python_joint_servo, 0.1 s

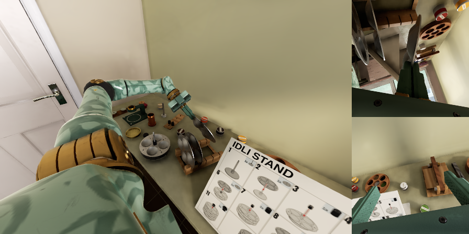R joints 29 110 19 135 -105 64 29, 440 -295 455, 85 18 -50, 22 -98 1, 110. L joints 17 92 -15 88 -56 87 32, 445 434 221, 26 -79 -55, 88 -4 48, 1. Torso joints 285. Base. Head 59 34. Camera 133 76 538, 43 70 -56, 85 -52 0
right.servo_j([0.512, 1.918, 0.335, 2.358, -1.835, 1.124, 0.498])
right.gripper.move(0.110)
left.servo_j([0.294, 1.612, -0.258, 1.527, -0.972, 1.525, 0.553])
left.gripper.move(0.001)
torso.move(0.285)
base.move(0.000, 0.000, 0.000)
head.move(1.022, 0.599)

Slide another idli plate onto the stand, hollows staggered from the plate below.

right.servo_j([0.512, 1.919, 0.335, 2.361, -1.835, 1.124, 0.501])
left.servo_j([0.395, 1.791, -0.588, 1.572, -0.584, 1.369, 0.269])
left.gripper.move(0.000)
head.move(1.021, 0.598)
